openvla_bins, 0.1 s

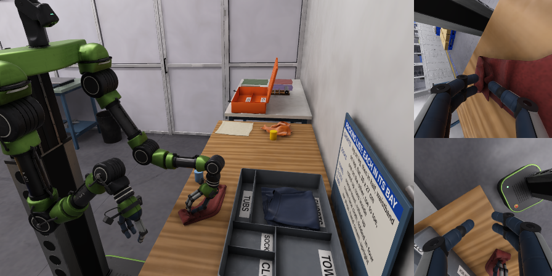R -238 323 888, 5 91 42, -79 -23 58, 30, tips 0 -24 145, 12 23 147, -12 23 146. L -69 324 1222, -67 74 0, 62 56 55, 17, tips 0 18 145, 12 -16 146, -12 -16 146. Base. Camera 849, -5 -90 -42

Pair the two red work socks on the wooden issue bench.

128 128 128 128 128 128 61 128 128 128 128 128 128 128 128 128 127 127 128 128 128 128 49 128 127 128 128 130 128 128 128 128 128 128 128
